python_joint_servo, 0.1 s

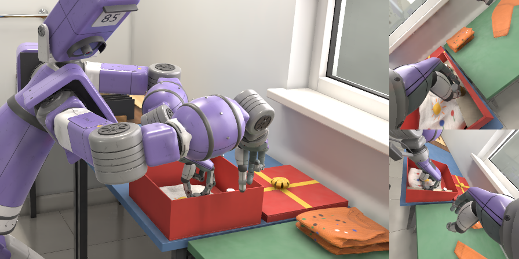R joints -24 98 66 102 121 -71 -42, 460 -335 211, -1 0 -100, 51 86 0, 32, tips 15 23 124, 24 70 125, 7 71 125, -10 40 66. L joints 121 -5 -96 106 54 -100 113, 411 -155 100, 0 0 -100, -100 -3 0, 14, tips 16 -30 125, 25 -57 126, 7 -60 125, -10 -43 56. Torso joints 348. Base. Camera -46 -1516 753, 29 90 -32, 96 -29 6
right.servo_j([-0.414, 1.706, 1.151, 1.778, 2.107, -1.239, -0.740])
right.gripper.move(0.032)
right.move_thumb(0.015, 0.023, 0.124)
right.move_index(0.024, 0.070, 0.125)
right.move_middle(0.007, 0.071, 0.125)
right.move_ring(-0.010, 0.040, 0.066)
left.servo_j([2.114, -0.095, -1.671, 1.858, 0.937, -1.740, 1.967])
left.gripper.move(0.014)
left.move_thumb(0.016, -0.030, 0.125)
left.move_index(0.025, -0.057, 0.126)
left.move_middle(0.007, -0.060, 0.125)
left.move_ring(-0.010, -0.043, 0.056)
torso.move(0.348)
base.move(0.000, 0.000, 0.000)

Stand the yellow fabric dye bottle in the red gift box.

right.servo_j([-0.417, 1.706, 1.149, 1.778, 2.107, -1.235, -0.743])
right.move_index(0.024, 0.069, 0.126)
left.servo_j([2.079, -0.092, -1.661, 1.856, 0.905, -1.757, 1.952])
left.gripper.move(0.000)
left.move_thumb(0.019, -0.048, 0.118)
left.move_index(0.022, -0.045, 0.121)
left.move_middle(0.007, -0.054, 0.123)
torso.move(0.349)
